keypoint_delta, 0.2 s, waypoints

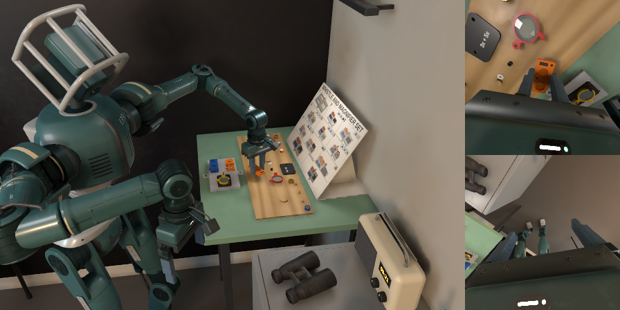R -127 644 609, 0 100 0, -43 0 -90, 110. L 59 857 1250, 0 100 0, -84 0 -54, 31. Base. Camera 904, -2 54 84, 100 4 0

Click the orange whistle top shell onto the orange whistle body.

R500500500 L493493505528500515470500487 B500500500
